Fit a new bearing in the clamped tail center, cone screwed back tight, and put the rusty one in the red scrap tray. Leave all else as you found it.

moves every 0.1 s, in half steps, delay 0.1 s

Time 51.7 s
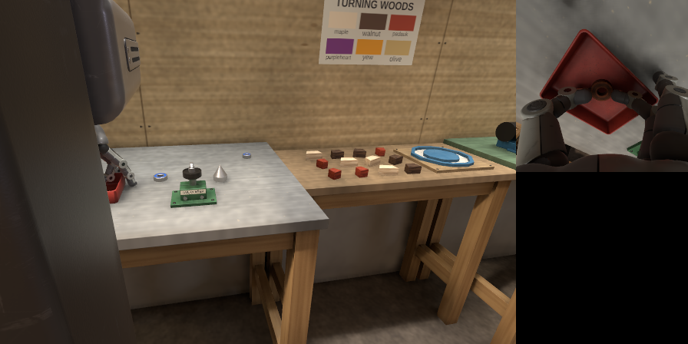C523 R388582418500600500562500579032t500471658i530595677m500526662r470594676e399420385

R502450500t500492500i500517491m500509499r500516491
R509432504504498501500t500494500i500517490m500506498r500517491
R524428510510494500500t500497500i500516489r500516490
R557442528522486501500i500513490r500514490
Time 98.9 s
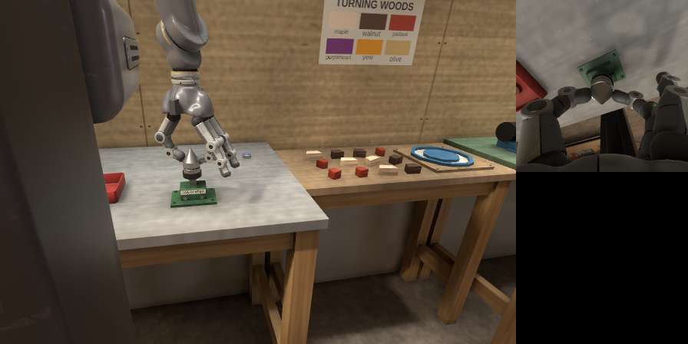C523 R454561415500600500594500467032t500471659i530600675m500527661r470600675e440400382

R503500503500502500500
hold
hold
R501500504500510498500
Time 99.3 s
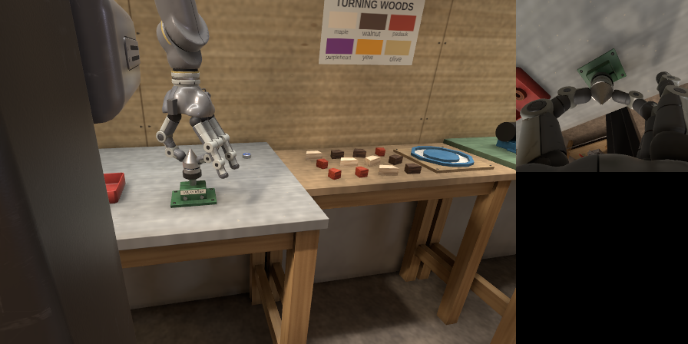C523 R454561415499600500594500466032t500471659i530600675m500527661r470600675e440400382

R501500504500522498500
R503500503500526498500e496502501
R503500503500526500500
R503500503500526500500
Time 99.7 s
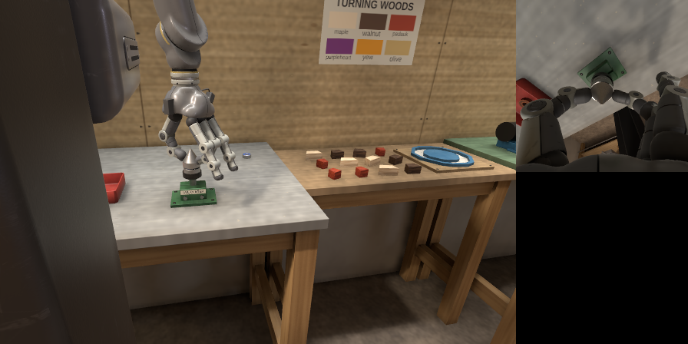C523 R454561415500600500586500449032t500471659i530600675m500527661r470600675e439400382

R503500503500526498500
R503500503500526498500
R503500503500528500500
R503500503500528500500
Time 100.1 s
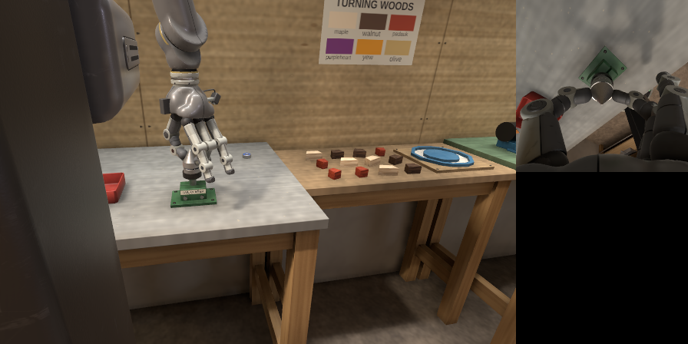C523 R454561415500600500574500432032t500471659i530600675m500527661r470600675e437400382

R503500503500526500500
R503500503498520500500
R502500500498514500500
R500500500500510498500
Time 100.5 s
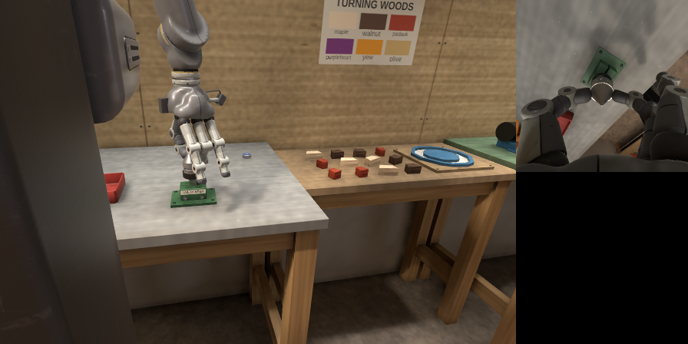C523 R455561415500600500563500422031t500471659i530600675m500526661r470600675e435401383

R500500500500510498500
R500500500500510500500
R500500500500510500500
R500500500500512500500
